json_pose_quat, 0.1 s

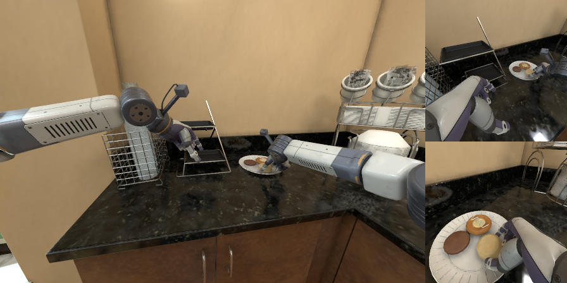R 807 -88 912, 40 39 -83, 70 -72 0, 34, tips 15 12 125, 15 79 125, 6 44 71, -10 40 63, -21 39 57. L 550 171 1060, 12 -55 -83, -98 -22 0, 52, tips 15 -1 124, 15 -93 125, 6 -43 75, -10 -40 66, -21 -39 60. Base. Head 14 17. Camera 141 22 1230, 93 23 -29, 24 -97 0
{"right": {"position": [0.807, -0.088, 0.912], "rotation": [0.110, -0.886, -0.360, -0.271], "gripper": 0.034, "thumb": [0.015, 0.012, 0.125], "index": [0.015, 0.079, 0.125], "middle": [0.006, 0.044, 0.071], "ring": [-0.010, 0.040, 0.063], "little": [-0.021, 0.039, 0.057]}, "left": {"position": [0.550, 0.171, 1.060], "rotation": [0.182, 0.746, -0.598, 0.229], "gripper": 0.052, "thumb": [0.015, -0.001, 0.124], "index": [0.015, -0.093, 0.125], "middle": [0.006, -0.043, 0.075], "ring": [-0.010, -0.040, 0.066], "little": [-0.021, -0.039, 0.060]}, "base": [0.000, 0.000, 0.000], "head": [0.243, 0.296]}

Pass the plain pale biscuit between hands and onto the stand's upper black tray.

{"right": {"position": [0.807, -0.088, 0.913], "gripper": 0.019, "thumb": [0.015, 0.019, 0.124], "index": [0.016, 0.072, 0.124], "middle": [0.006, 0.044, 0.068], "ring": [-0.010, 0.040, 0.060], "little": [-0.021, 0.040, 0.055]}, "left": {"gripper": 0.053, "ring": [-0.009, -0.040, 0.066]}}
